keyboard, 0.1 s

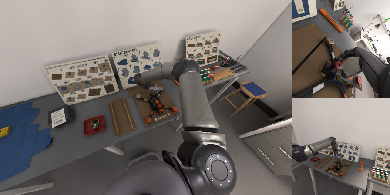R 52 592 456, 0 100 0, 98 0 20, 31, tips 12 18 104, 20 61 106, 6 61 105, -8 34 55. Base. Head -22 55. Camera 665, 0 82 57, 100 0 0

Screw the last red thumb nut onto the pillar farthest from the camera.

> w1 q12
